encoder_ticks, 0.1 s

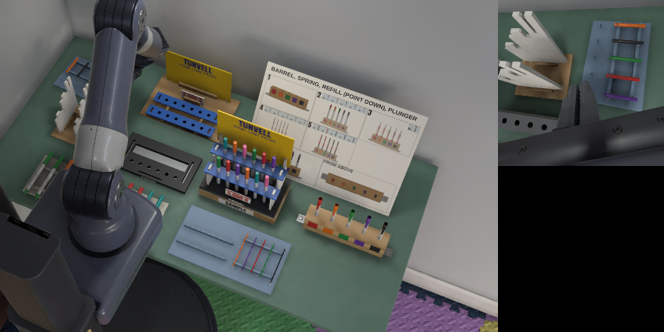R joints -13 59 85 50 55 45, 469 241 100, -23 59 -77, 93 37 1, 3. Torso joints 572. Base. Camera -488 -543 1689, 48 17 -86, 41 -91 4
1897,2716,3013,2617,2676,2560,3,572,0,0,2048

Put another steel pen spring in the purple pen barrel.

1969,2639,3077,2600,2686,2576,0,572,0,0,2048
